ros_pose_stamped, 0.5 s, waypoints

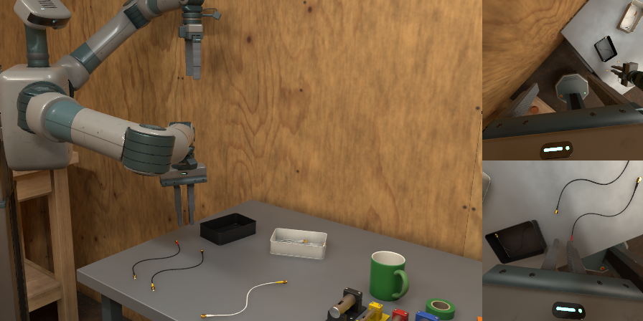R 448 -273 72, 4 1 -100, -100 -1 -4, 21. L 538 84 463, 0 0 -100, 0 -100 0, 128. Camera 225 -1673 625, 26 93 -25, 96 -26 1
right_pose: {position: {x: 0.4482, y: -0.2732, z: 0.0716}, orientation: {x: -0.712, y: 0.702, z: -0.011, w: 0.017}}
right_gripper: {position: 0.0210}
left_pose: {position: {x: 0.5382, y: 0.0842, z: 0.4631}, orientation: {x: 1.000, y: 0.000, z: 0.000, w: 0.001}}
left_gripper: {position: 0.1280}

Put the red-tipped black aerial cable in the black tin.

right_pose: {position: {x: 0.4226, y: -0.2643, z: 0.0686}, orientation: {x: -0.721, y: 0.693, z: 0.000, w: 0.000}}
left_pose: {position: {x: 0.5384, y: 0.0842, z: 0.4630}, orientation: {x: 1.000, y: 0.001, z: 0.000, w: 0.000}}
